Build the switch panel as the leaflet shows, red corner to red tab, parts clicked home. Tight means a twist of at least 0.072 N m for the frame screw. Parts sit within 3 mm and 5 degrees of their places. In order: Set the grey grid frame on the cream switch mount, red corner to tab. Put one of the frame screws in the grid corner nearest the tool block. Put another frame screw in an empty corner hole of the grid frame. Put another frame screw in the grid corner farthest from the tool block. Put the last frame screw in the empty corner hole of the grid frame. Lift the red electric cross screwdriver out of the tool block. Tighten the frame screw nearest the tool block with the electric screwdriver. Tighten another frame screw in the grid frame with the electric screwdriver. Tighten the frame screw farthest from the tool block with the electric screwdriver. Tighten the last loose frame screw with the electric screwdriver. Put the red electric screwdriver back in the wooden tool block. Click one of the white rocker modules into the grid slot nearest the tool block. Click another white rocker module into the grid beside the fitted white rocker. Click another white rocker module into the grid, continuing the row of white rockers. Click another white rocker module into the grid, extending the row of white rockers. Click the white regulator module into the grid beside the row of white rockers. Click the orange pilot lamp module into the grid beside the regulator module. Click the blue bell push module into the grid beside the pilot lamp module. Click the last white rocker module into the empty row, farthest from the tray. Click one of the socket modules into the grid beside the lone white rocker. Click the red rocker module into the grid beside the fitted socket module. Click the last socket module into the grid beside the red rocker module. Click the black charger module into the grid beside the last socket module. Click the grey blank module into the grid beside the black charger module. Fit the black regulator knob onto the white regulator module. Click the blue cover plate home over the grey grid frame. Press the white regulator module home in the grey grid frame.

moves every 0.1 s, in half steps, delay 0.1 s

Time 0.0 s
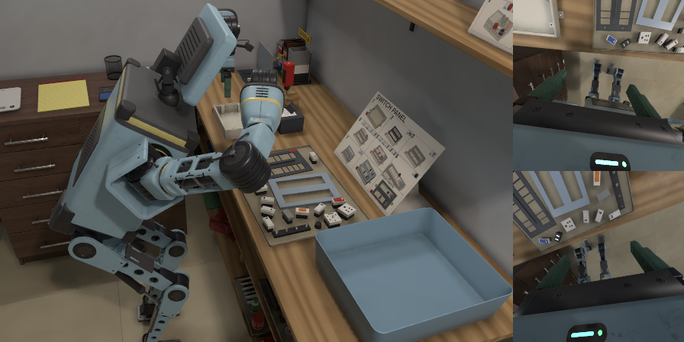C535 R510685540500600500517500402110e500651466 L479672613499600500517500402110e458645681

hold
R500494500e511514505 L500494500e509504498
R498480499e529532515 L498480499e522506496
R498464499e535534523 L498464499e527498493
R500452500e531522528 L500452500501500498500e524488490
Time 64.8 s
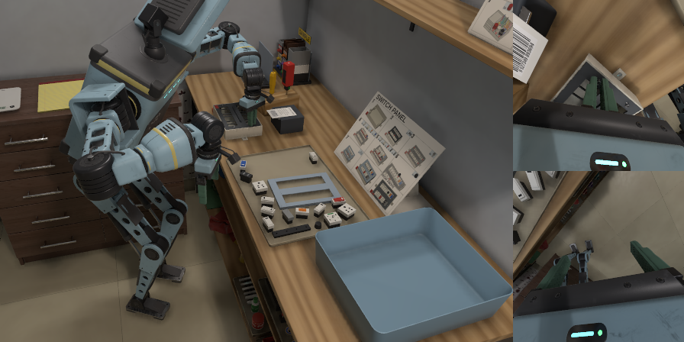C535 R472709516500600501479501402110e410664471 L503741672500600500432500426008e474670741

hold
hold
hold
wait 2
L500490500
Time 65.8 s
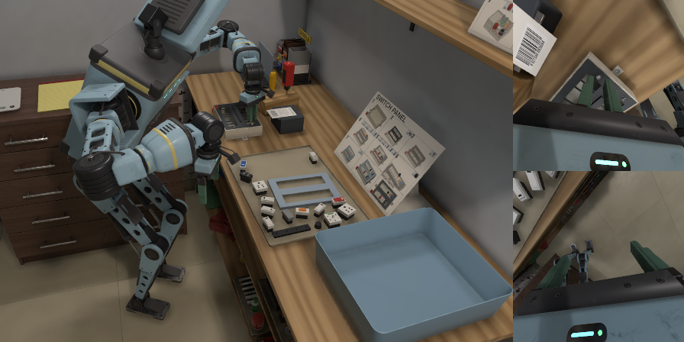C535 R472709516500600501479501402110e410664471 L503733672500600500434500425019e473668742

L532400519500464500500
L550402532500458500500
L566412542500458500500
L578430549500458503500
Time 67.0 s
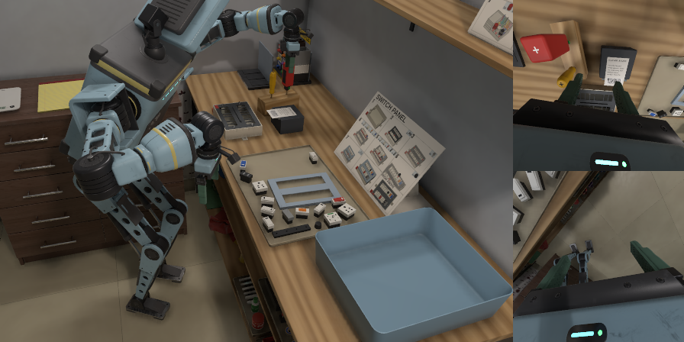C535 R472709516500600501479501402110e410664471 L542692713500600499521499402056e473656740

L514472606503460500500
L510480591503470500500
L507494571503482500500
L505508545501492499500
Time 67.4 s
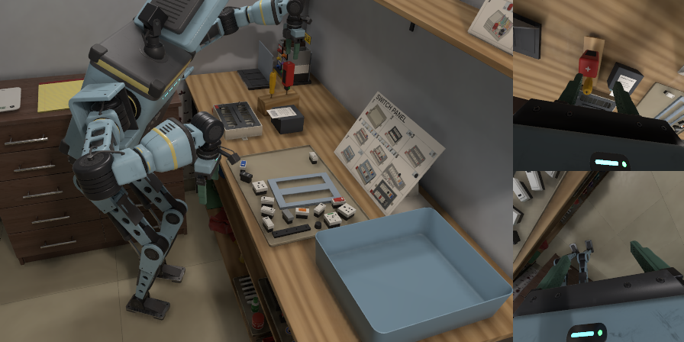C535 R472709516500600501479501402110e410664471 L545687734500600499545499411056e472654741

L502520523
L501524510503500500500
L500524503
L500516500
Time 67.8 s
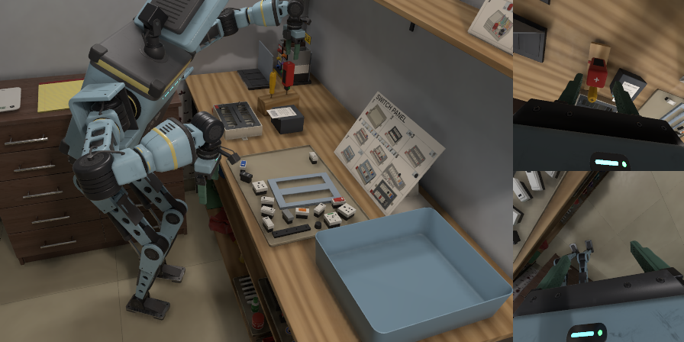C535 R472709516500600501479501402110e410664471 L546691739500600500547500412056e472656741

hold
hold
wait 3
L494502497500498500500
L489506494
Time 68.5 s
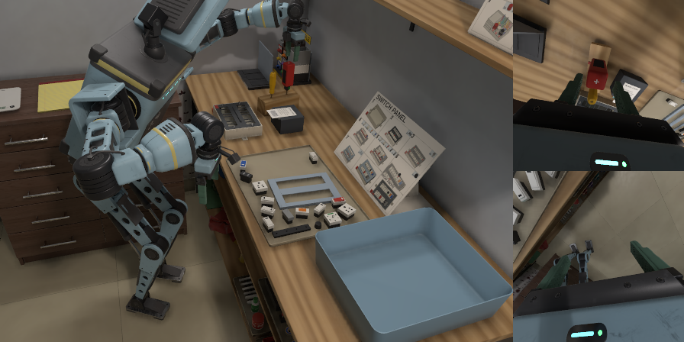C535 R472709516500600501479501402110e410664471 L546692739500600500548500412056e471656741

L489510494500496500500
L490516496
L494536497
L499558499
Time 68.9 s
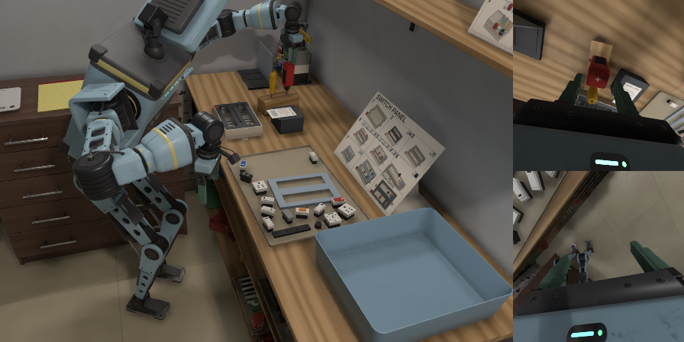C535 R472709516500600501479501402110e410664471 L543695737500600500549500413056e469658744

L500570500
L500568500e491514506
L500554500
L500536500
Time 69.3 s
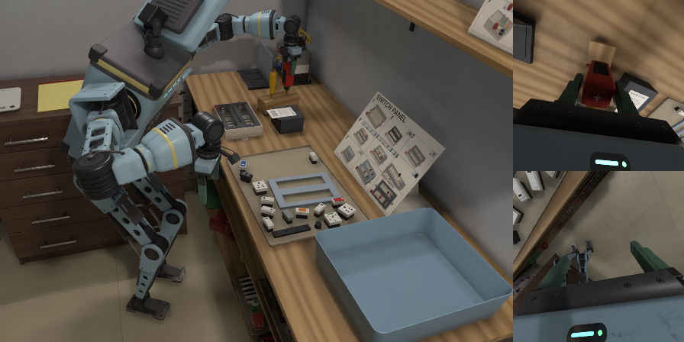C535 R472709516500600501479501402110e410664471 L543710737500600500550500413056e468662745

L500524500
L500512500
hold
hold
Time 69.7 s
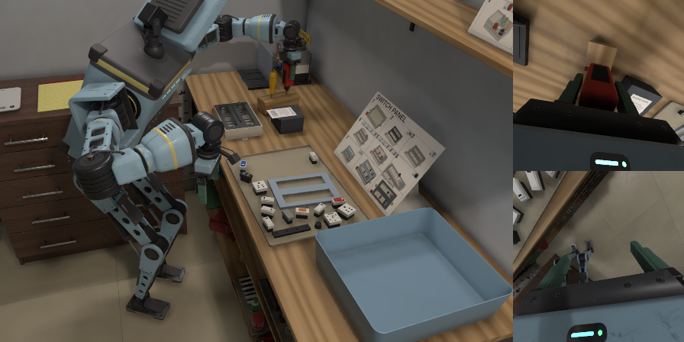C535 R472709516500600501479501402110e410664471 L543714737500600500550500413056e467663746

L500500500500500500460
L500500500500500500460
L500500500500500500460
L500500500500500500490
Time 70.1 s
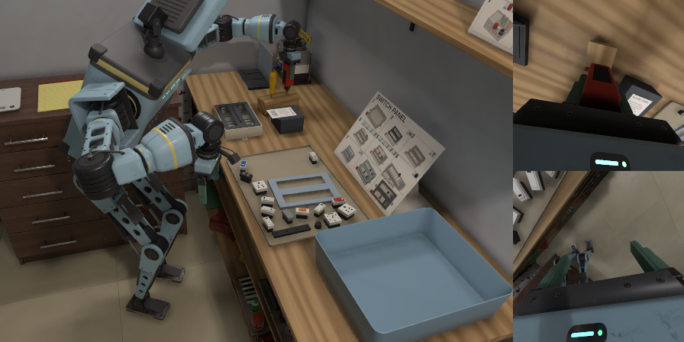C535 R472709516500600501479501402110e410664471 L543714737500600500550500413042e467663746

L500500500500500500490
L500500500500500500490
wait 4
L500488500
L500472500
L500444500
L500420500
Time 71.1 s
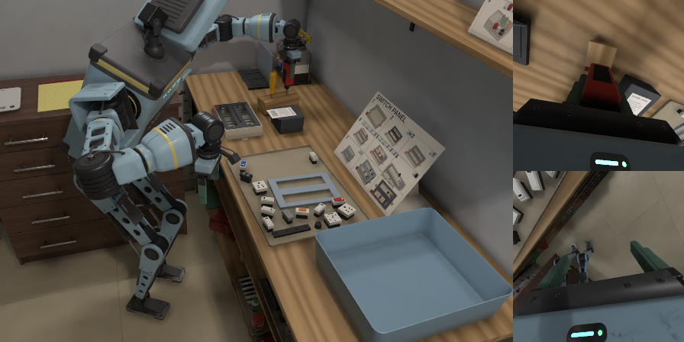C535 R472709516500600501479501402110e410664471 L543712737500600500550500413042e467663746

L500416500
L499426501501498499500
L491448506
L481468512500498500500
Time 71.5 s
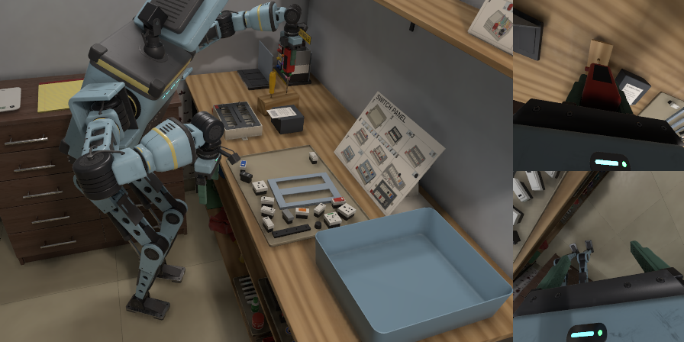C535 R472709516500600501479501402110e410664471 L543695738500600500550500413042e469659744

L463484528500496500500
L450494537
L457496533500498500500
L471498519
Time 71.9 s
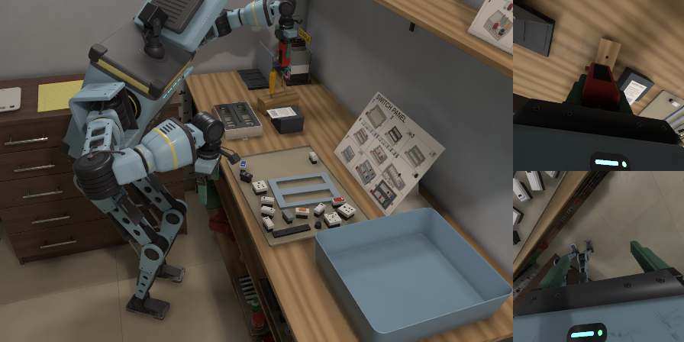C535 R472709516500600501479501402110e410664471 L536691743501600500552500414042e462660748

L487498507
hold
L500498500
hold
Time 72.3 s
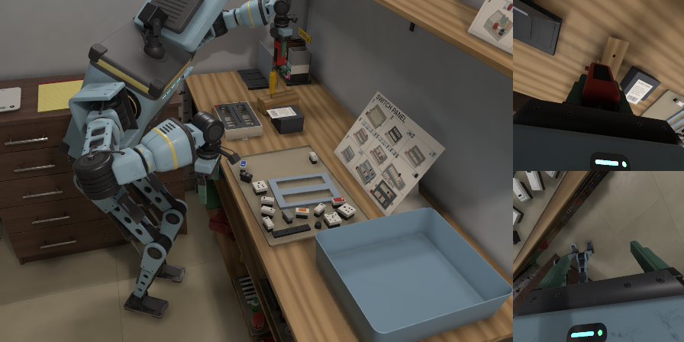C535 R472709516500600501479501402110e410664471 L532691746500600500552500415042e459661750

hold
B498496503
B494490507
B490483512
B487477516
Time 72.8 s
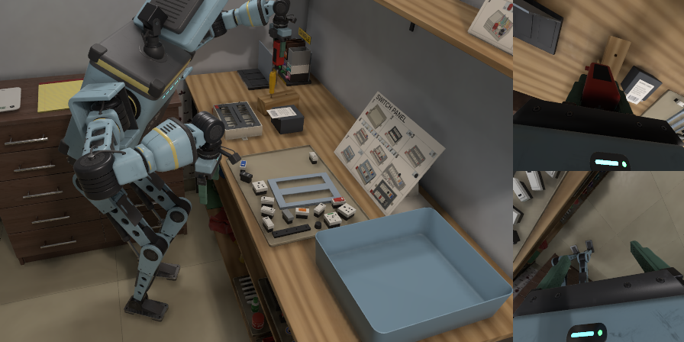C535 R472709516499600501480500402110e410664470 L530692746500600500553500415042e457661749

B485472520
B483469523
B481467524
B481466524
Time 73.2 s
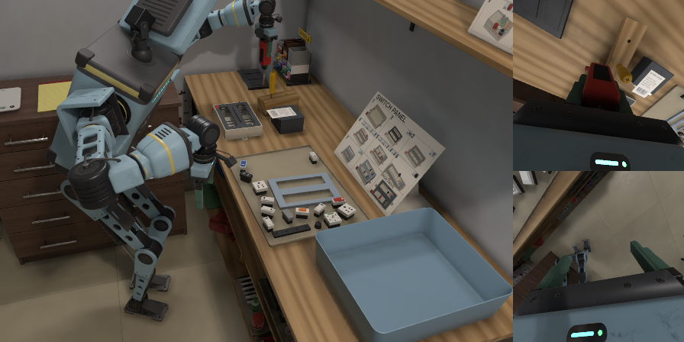C535 R469709510500600501486501401110e410664461 L513691743500600500558500418042e440661742

B482468523
B484471522
B486475519
B489480515
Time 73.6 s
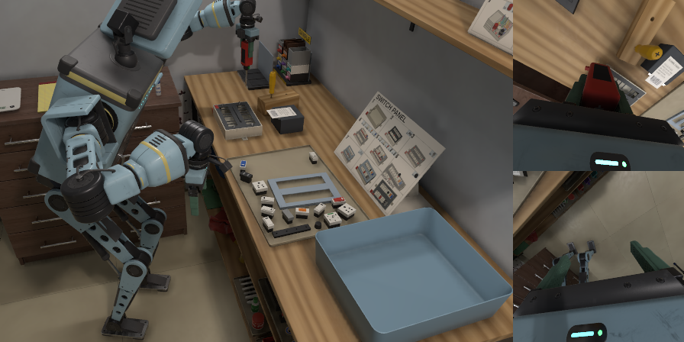C535 R466709503500600501493501400110e411664450 L493691739500600500563500423042e420661733

B492486510
B496493505
hold
hold
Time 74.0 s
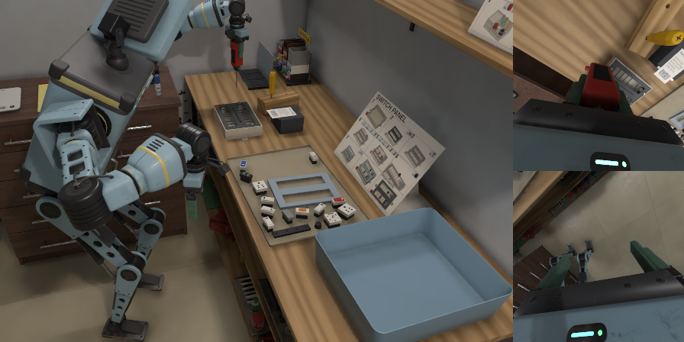C535 R465709499500600501497501400110e411664445 L484691736500600500566500425042e411661728

hold
hold
hold
L502498492
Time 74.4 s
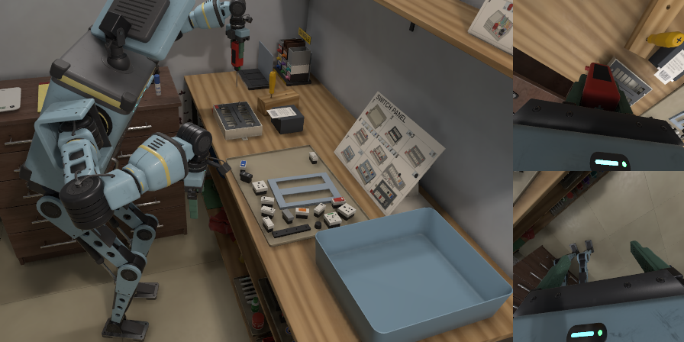C535 R465709500500600501497501400110e412664445 L484691737500600500566500425042e412661728

L504502481500498500500
L509504463500492500500
L511504449500490500500
L513508441499488498500
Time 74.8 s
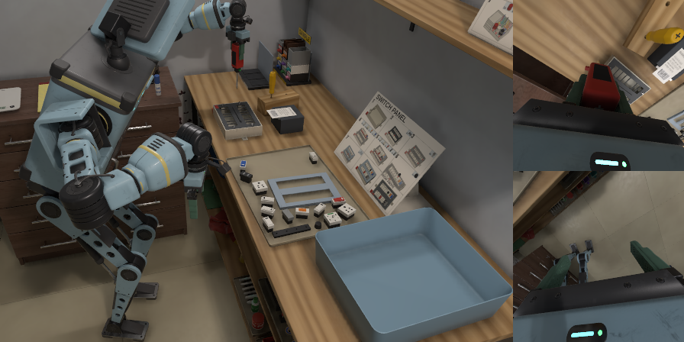C535 R465709500500600501497501400110e412664445 L485692733500600500568500427042e412661728

L513514441499488498500
L509518456500492500500
L506520474500496500500
L502520489
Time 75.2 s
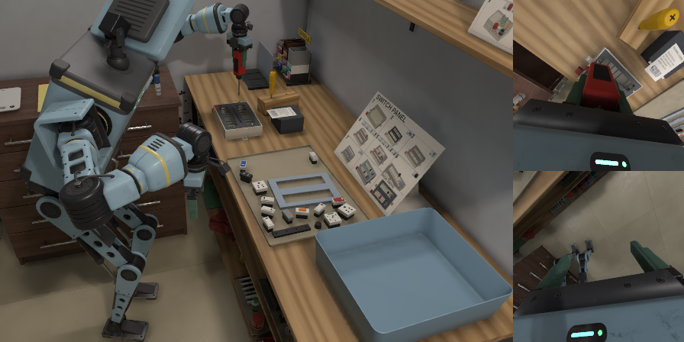C535 R465709500499600501497501400110e412664445 L487695721500600500574500432042e414662728

L501516497
L498508501
hold
hold
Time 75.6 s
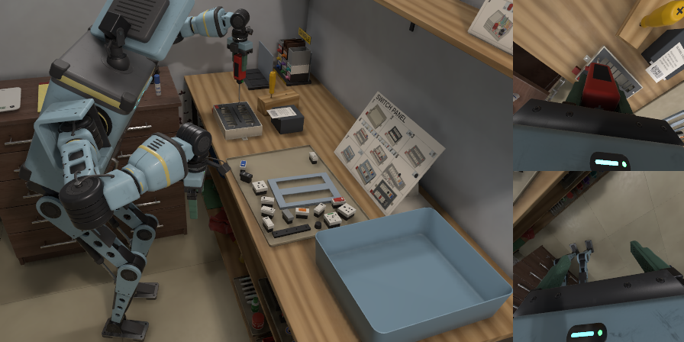C535 R465709500500600501497501400110e412664445 L488699719500600500574500433042e413663728

hold
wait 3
L503502498
L504504495
L502508496
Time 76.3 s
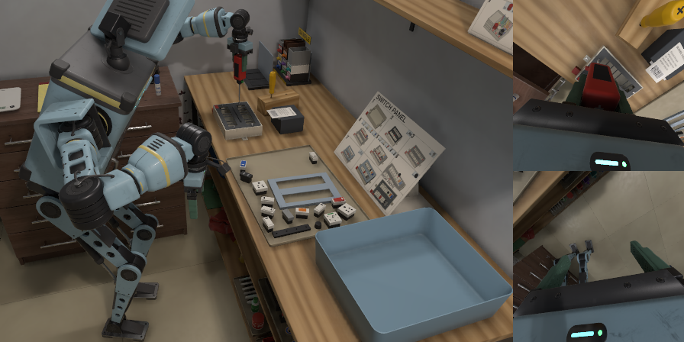C535 R465709500500600501497501400110e412664445 L488700719500600500574500433042e413663728

L502510499
L500510500
L500510500
L500514500498500501500
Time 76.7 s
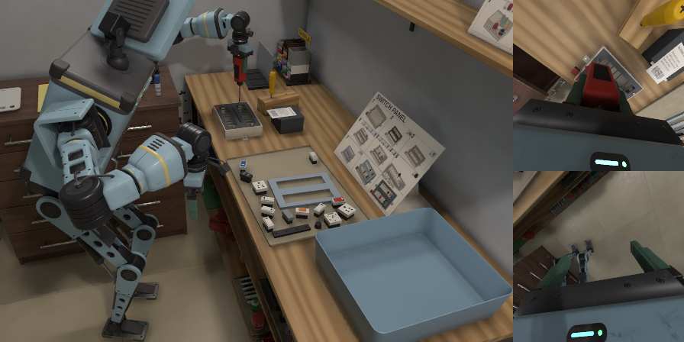C535 R465709500500600501497501400110e412664445 L488701719500600501574500433042e414663728

L500516500
hold
L500518500
hold
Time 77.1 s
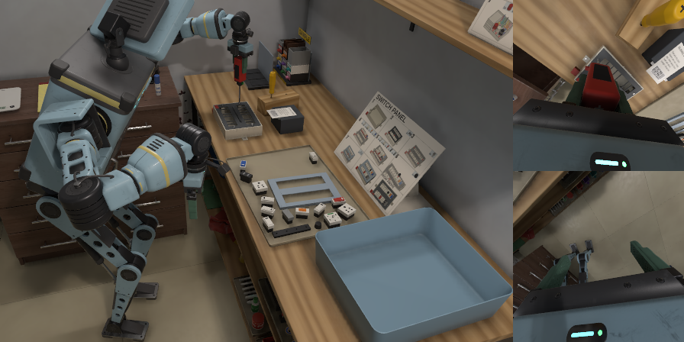C535 R465709500500600501497501400110e412664445 L488701719500600501574500433042e414663728

hold
hold
hold
L500518500
